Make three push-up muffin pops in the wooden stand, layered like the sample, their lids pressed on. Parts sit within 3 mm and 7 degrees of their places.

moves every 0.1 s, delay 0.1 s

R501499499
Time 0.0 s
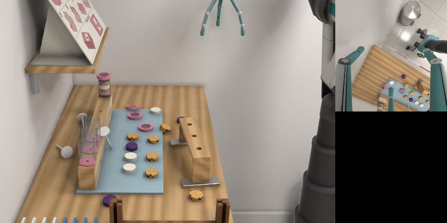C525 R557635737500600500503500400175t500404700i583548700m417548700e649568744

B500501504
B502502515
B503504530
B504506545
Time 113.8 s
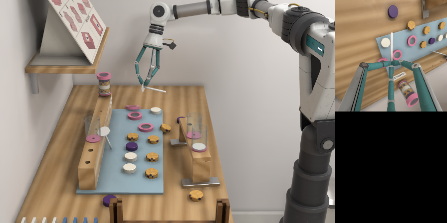C525 R479680698481592465437462432001t500494699i505503699m492505699e582603723

R522474452485463508500
R522475453484464509500
R521476453483465511500
R521476454482466512500
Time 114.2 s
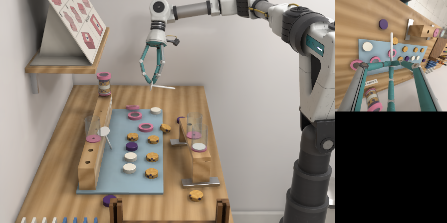C525 R487671681492583445473445421001t500494699i505503699m492505699e583603723

R521477454482467514500
R521478453480468515500
R521479452479469516500
R521479452478471517500
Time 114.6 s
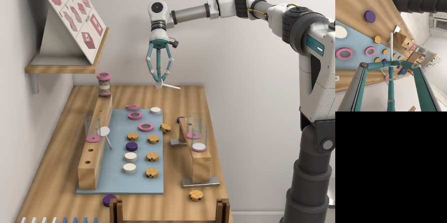C525 R494663664505569428512428432001t500494699i505503699m492505699e581604723

R522479451477473518500
R523479449475475519500
R524479447474476519500e489503497
R524479445473478520500e488503496
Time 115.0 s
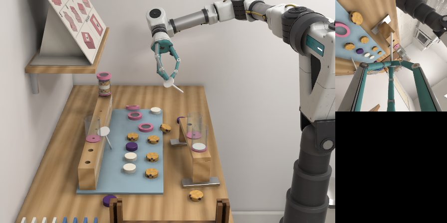C525 R502655647517550415546420462001t500494699i505503699m492505699e579606722

R524479444473480520500e487504495
R526480442472483520500i492498497e487507495
R527481440473485519500
R527482440474488518500
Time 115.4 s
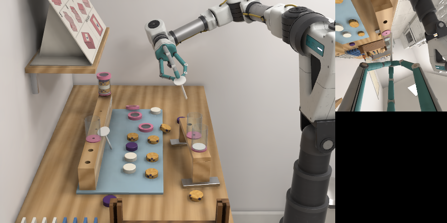C525 R511647627529527408569427500001t500494699i505503699m492505699e575607720

R526485441476491516500
R525489446479493514500i491495496
R520497458484496510500
R514503472489498507500
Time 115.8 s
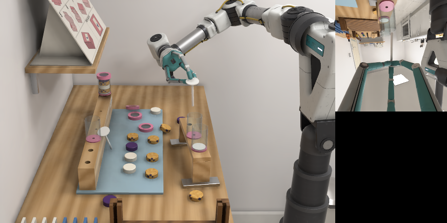C525 R520641608536509407579444526001t500494699i505503699m492505699e570610718

R507504486
R504502494
hold
hold
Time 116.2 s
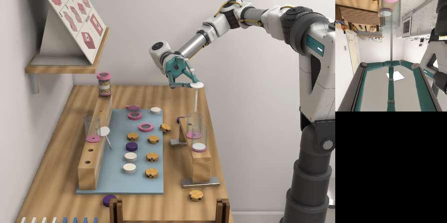C525 R522642603537503407581450531001t500494699i505503699m492505699e568613717

hold
hold
R501499499
R501500499
hold
R501500499
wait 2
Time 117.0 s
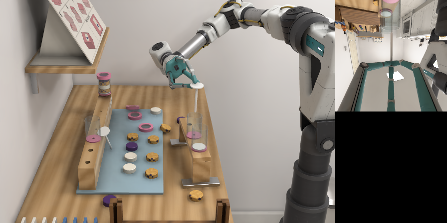C525 R522643603537503407581450530001t500494699i505503699m492505699e568613717

R501504499500499501500
R501511499
R501523499500500502500
R501532499e492508495
R502539499e491509494
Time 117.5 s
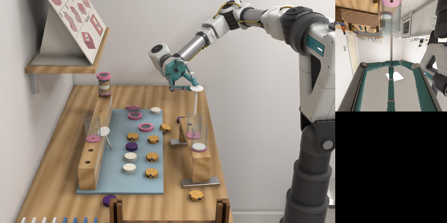C525 R522646603538504407581451531001t500494699i505503699m492505699e567614716

R501539499
R501533499i491496496
R502524499
R502513499
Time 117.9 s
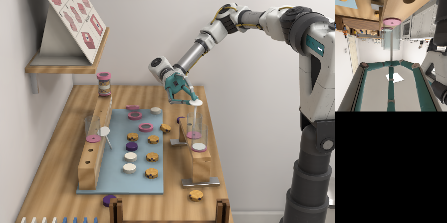C525 R521659603537504407582451531001t500494699i505503699m492505699e564617714

hold
hold
hold
hold
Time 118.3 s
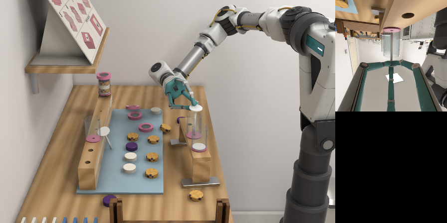C525 R522663603537504407582451531001t500494699i505503699m492505699e563618714

R502500499
R502502498
R502504498
R501505499t500504498i493497497m507496497
Rt500501499i498499499m502499499
R501501499t500499500i501500500m499500500
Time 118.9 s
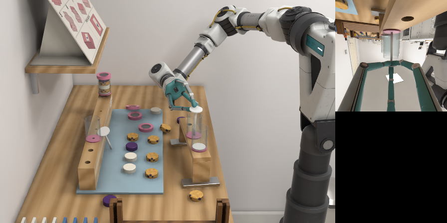C525 R522664603537504407582451531001t500494699i505503699m492505699e563619713

Rt500499500i501501500m499501500
Rt500498500i502501500m499501500
Rt500497500i502501500m498501500
Rt500496500i503502500m497502500
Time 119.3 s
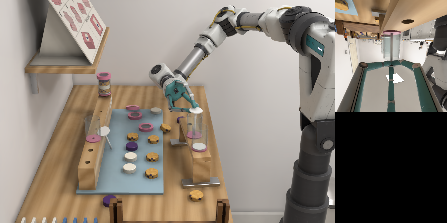C525 R522665603537504407582451531005t500492699i506503699m490506700e563619713

Ri503502500m498501500
Ri503502500m500499500
Rt500499501m501499500
Rt500499501
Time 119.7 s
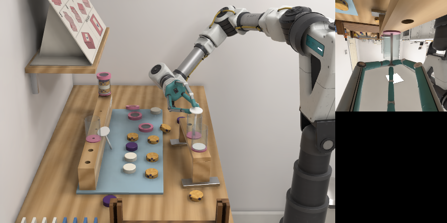C525 R522665603537504407582451531012t500488699i511506699m488506700e563619713

hold
Rt500499500
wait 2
R499499505t500496500i504503500m497502500
R496497511502500501500
R495492514508500503500m497502500
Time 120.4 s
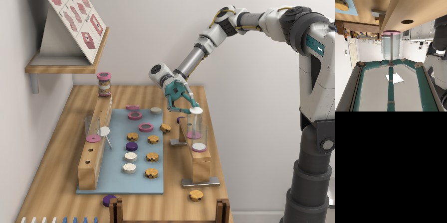C525 R522665604537504407582451531014t500486700i512507700m488507700e563619713

R496486512517500507500t500499500
R501481503526500511500
R505478494532500513500
R507478488535500515500
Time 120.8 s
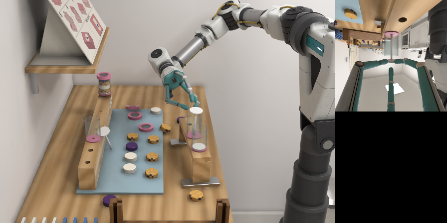C525 R520662608536526410586453521021t500483700i515509700m485508700e566614716

R507479485537500515500
R507481484537500516500
R507483483538500516500e477471490
R507485482538501516500
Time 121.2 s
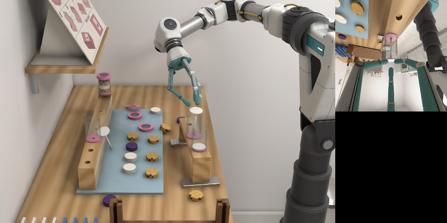C525 R522658604528565430593464504022t500483700i515509700m485508700e567605717

R508486481538501516500
R509490480537501516500
R509493479537501515500
R508500481535501515500
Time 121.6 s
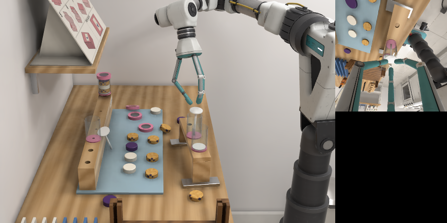C525 R524656600513593464598483491022t500483700i515509700m485508700e553593708

R507506484533501514500e449458436
R505509489526501511500e463466447
R503508494518500508500
R502505498510500504500
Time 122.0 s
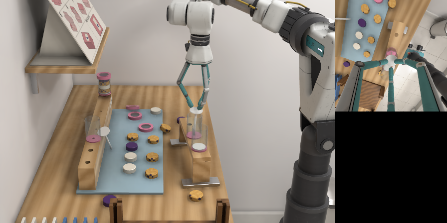C525 R524658598498600499599502487022t500483700i515509700m485508700e535579688

hold
hold
hold
hold
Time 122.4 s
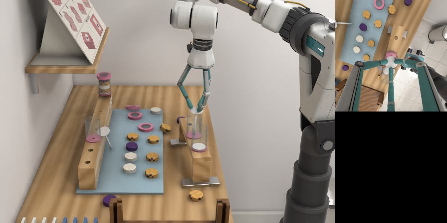C525 R524660598496600505599505488022t500483700i515509700m485508700e531576682

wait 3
R502499498
hold
hold
R501501498
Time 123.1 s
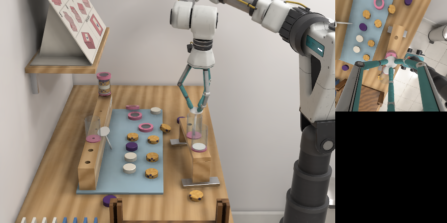C525 R524660598496600505599505488022t500483700i515509700m485508700e531576682

R501503499
R500503500499500500500
R499502502498500499500
R498501504496500498500
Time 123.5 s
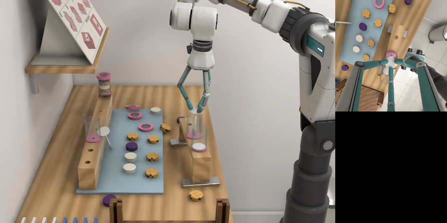C525 R524661598496600505599504488021t500483700i515509700m485508700e531576682

R498501505496500497500
R498503504496500497500
R499506501i501500500
R500510500
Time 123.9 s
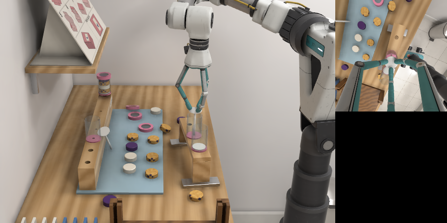C525 R523661599499600500599501488021t500483699i514509699m485508699e533579686

R501513499
R502514499
R502514499i501500501
R502513499
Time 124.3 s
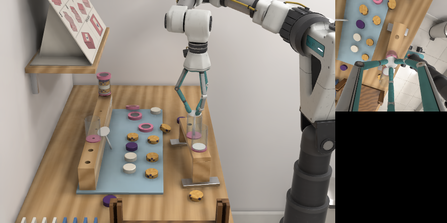C525 R523664599500600499599500488021t500483699i515509699m485508699e533581687

R502511499t500499500
R502508499m499501500
hold
hold
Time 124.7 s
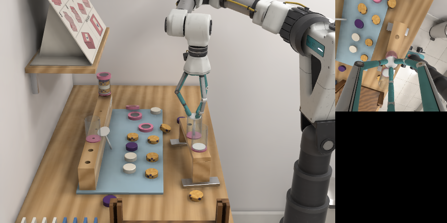C525 R523667599500600500599500488021t500482699i515508699m486508699e533582686

hold
R500496498m497502501
R498488495498500501500i502501502
R490478485493500505500m497502502
R482470473488501510500i499500500m500500501
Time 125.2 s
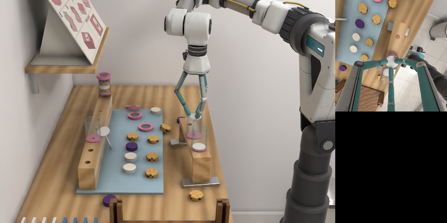C525 R522665599499600498599500488024t500482699i516509700m484509699e533582686

R474469464483501514500m501499500
R471474460482501514500e505496505
R475484466485501512500
R483493475490501508500
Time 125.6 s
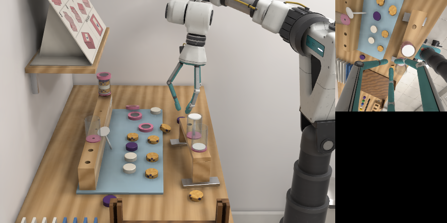C525 R513656586485597481598512485023t500482699i515509700m485509700e534580688

R491499485
R497500493498500502500
hold
hold
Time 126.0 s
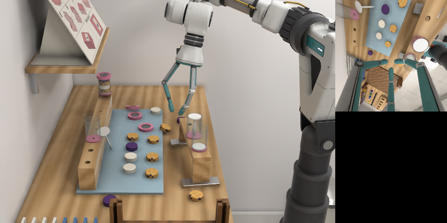C525 R509655581480595475597516484023t500482699i515509700m485509700e533580687

hold
hold
hold
R501500500
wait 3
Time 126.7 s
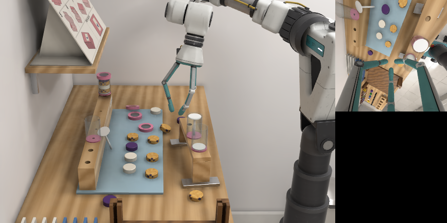C525 R509655581480595475597516484023t500482699i515509700m485509700e534580687

Rt500498500i502501499m498501499
Rt500492500i507504499m493504499
Rt500487500i512507500m488507500
Rt500484500i515508500m485508500
Rt500483500i515509500m485509500
